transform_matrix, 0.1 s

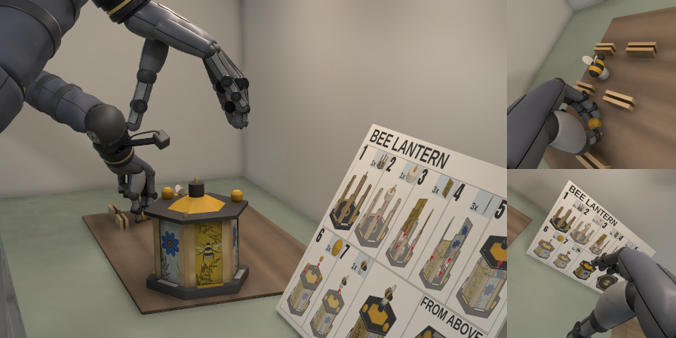R 554 -279 314, 0 0 -100, 100 0 0, 96, tips 15 -12 123, 21 106 124, 4 106 125, -13 107 122, -28 104 102. L 578 374 21, 0 0 -100, -53 -85 0, 10, tips 15 -35 124, 24 -58 125, 6 -60 125, -10 -40 62, -21 -40 56. Camera 386 -1223 470, 25 94 -22, 97 -26 -1
right matrix: 0.000 1.000 -0.001 0.554 1.000 0.000 0.000 -0.279 0.000 -0.001 -1.000 0.314; gripper: 0.096; thumb: 0.015 -0.012 0.123; index: 0.021 0.106 0.124; middle: 0.004 0.106 0.125; ring: -0.013 0.107 0.122; little: -0.028 0.104 0.102
left matrix: 0.849 -0.529 -0.001 0.578 -0.529 -0.849 0.000 0.374 0.000 0.001 -1.000 0.021; gripper: 0.010; thumb: 0.015 -0.035 0.124; index: 0.024 -0.058 0.125; middle: 0.006 -0.060 0.125; ring: -0.010 -0.040 0.062; little: -0.021 -0.040 0.056

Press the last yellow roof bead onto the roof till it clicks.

left matrix: 0.839 -0.544 0.000 0.579 -0.544 -0.839 -0.001 0.368 0.000 0.001 -1.000 0.039; gripper: 0.000; thumb: 0.016 -0.042 0.121; index: 0.023 -0.054 0.124; middle: 0.006 -0.055 0.123; ring: -0.010 -0.040 0.060; little: -0.020 -0.040 0.054
